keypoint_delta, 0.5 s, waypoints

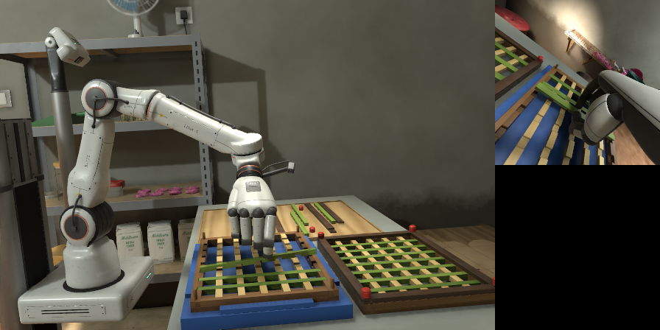R 22 340 860, 0 99 -14, 6 -14 -99, 0, tips 24 51 154, 26 81 157, 9 64 89, -14 61 79, -31 59 73. Base. Camera 1171, -1 14 99, 100 6 0

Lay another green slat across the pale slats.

R505513500488501499488500499t501506497i501494497m500500501r500500500l501500501 B500500500
